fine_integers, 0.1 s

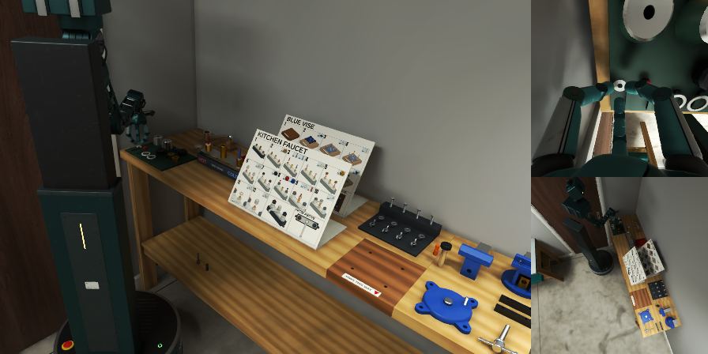R 536 -16 42, 0 0 -100, -95 -30 0, 20, tips 0 -18 152, 16 9 153, -16 9 152. Base. Camera -1285 -526 791, 89 -6 -45, -4 -100 5
53627,-1600,4204,25320,-18571,21,1999,0,-1834,15239,1562,902,15291,-1603,925,15241,0,0,0

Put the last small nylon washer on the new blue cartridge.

53630,-1602,3796,25157,-18791,20,1981,0,-1845,15239,1580,897,15287,-1620,920,15238,0,0,4
